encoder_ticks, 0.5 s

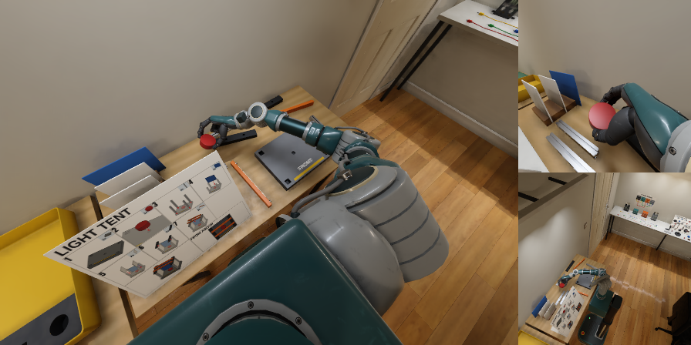R joints 23 49 -37 91 113 -35 -18, 548 -116 121, -4 76 -65, 92 28 27, 51, tips 15 13 124, 24 79 125, 6 79 125, -10 42 56, -22 42 51. Torso joints 740. Base. Head -35 63. Camera 104 -41 661, 36 -26 -90, -58 -81 0
2315,2605,1625,3080,3329,1653,1843,51,15,13,124,24,79,125,6,79,125,-10,42,56,-22,42,51,740,0,0,2048,1645,2770

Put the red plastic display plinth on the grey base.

1938,2696,1940,3201,3538,1675,1579,36,16,36,120,23,66,124,6,68,123,-11,42,56,-21,41,51,740,0,0,2048,1645,2769
